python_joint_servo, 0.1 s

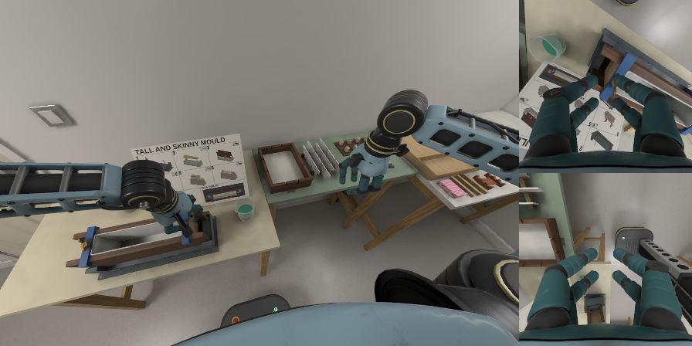R joints 74 91 -67 130 94 -95 -140, 347 -339 1177, 0 0 -100, -100 1 0, 20, tips 19 -18 131, 19 18 131, -19 18 131, -19 -18 131. L joints 117 43 -126 130 -97 64 -157, 390 140 1108, 19 0 -98, -46 88 -9, 20, tips 19 19 131, 19 -18 131, -19 -18 131, -19 18 131. Torso joints 877. Base. Head -13 50. Camera 128 -15 1573, 62 -15 -77, -23 -97 0
right.servo_j([1.287, 1.592, -1.174, 2.276, 1.647, -1.653, -2.447])
right.gripper.move(0.020)
right.move_thumb(0.019, -0.018, 0.131)
right.move_index(0.019, 0.018, 0.131)
right.move_middle(-0.019, 0.018, 0.131)
right.move_ring(-0.019, -0.018, 0.131)
left.servo_j([2.048, 0.753, -2.193, 2.274, -1.686, 1.114, -2.736])
left.gripper.move(0.020)
left.move_thumb(0.019, 0.019, 0.131)
left.move_index(0.019, -0.018, 0.131)
left.move_middle(-0.019, -0.018, 0.131)
left.move_ring(-0.019, 0.018, 0.131)
torso.move(0.877)
base.move(0.000, 0.000, 0.000)
head.move(-0.233, 0.876)

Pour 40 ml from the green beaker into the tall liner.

right.move_middle(-0.019, 0.019, 0.131)
left.servo_j([2.029, 0.704, -2.168, 2.228, -1.654, 1.119, -2.669])
left.gripper.move(0.023)
left.move_thumb(0.019, 0.021, 0.132)
left.move_index(0.019, -0.021, 0.131)
left.move_middle(-0.019, -0.021, 0.131)
left.move_ring(-0.019, 0.021, 0.131)
head.move(-0.232, 0.874)
